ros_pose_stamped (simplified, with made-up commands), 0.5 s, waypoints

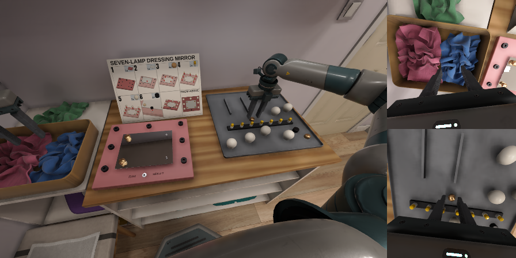R 545 -492 39, 0 1 -100, -20 -98 -1, 37. L 611 411 156, 0 0 -100, 12 -99 0, 60. Base. Head -19 49. Camera 129 -26 566, 62 -21 -76, -33 -95 0
right_pose: {position: {x: 0.5446, y: -0.4917, z: 0.0395}, orientation: {x: -0.995, y: 0.099, z: 0.001, w: 0.003}}
right_gripper: {position: 0.0372}
left_pose: {position: {x: 0.6111, y: 0.4114, z: 0.1560}, orientation: {x: -0.998, y: -0.059, z: 0.000, w: 0.001}}
left_gripper: {position: 0.0598}
base: {forward: 0.0000, left: 0.0000, turn_left: 0.000}
head: {pan: -0.331, tilt: 0.856}

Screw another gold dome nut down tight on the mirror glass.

right_pose: {position: {x: 0.5451, y: -0.4925, z: 0.0198}, orientation: {x: -0.995, y: 0.099, z: -0.001, w: 0.003}}
left_pose: {position: {x: 0.6111, y: 0.4113, z: 0.1561}, orientation: {x: -0.998, y: -0.059, z: 0.000, w: 0.001}}
